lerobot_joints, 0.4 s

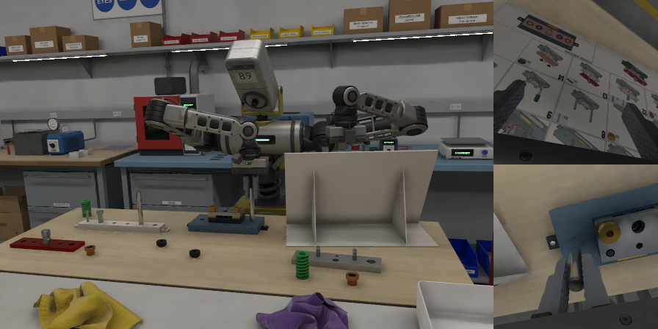R joints 113 14 -99 117 -71 77 100, 294 8 113, 0 0 -100, -1 -100 0, 15. L joints 148 79 -116 131 -61 107 -107, 270 300 207, 0 0 -100, -33 95 0, 110. Torso joints 392. Base. Camera 1576 312 467, -95 -23 -19, -23 97 -4
{"right_j1.pos": 113.3, "right_j2.pos": 13.7, "right_j3.pos": -99.0, "right_j4.pos": 116.9, "right_j5.pos": -70.7, "right_j6.pos": 77.3, "right_j7.pos": 100.1, "right_grip.pos": 14, "left_j1.pos": 148.5, "left_j2.pos": 79.1, "left_j3.pos": -115.9, "left_j4.pos": 131.5, "left_j5.pos": -61.0, "left_j6.pos": 106.8, "left_j7.pos": -106.7, "left_grip.pos": 100, "t1.pos": 391.8, "forward.pos": 0.0, "left.pos": 0.0, "turn_left.pos": 0.0}

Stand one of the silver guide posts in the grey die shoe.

{"right_j1.pos": 112.4, "right_j2.pos": 13.4, "right_j3.pos": -100.0, "right_j4.pos": 117.2, "right_j5.pos": -72.1, "right_j6.pos": 76.4, "right_j7.pos": 100.5, "right_grip.pos": 0, "left_j1.pos": 148.4, "left_j2.pos": 79.1, "left_j3.pos": -115.9, "left_j4.pos": 131.4, "left_j5.pos": -61.0, "left_j6.pos": 106.8, "left_j7.pos": -106.8, "left_grip.pos": 100, "t1.pos": 391.9, "forward.pos": 0.0, "left.pos": -0.1, "turn_left.pos": 0.0}
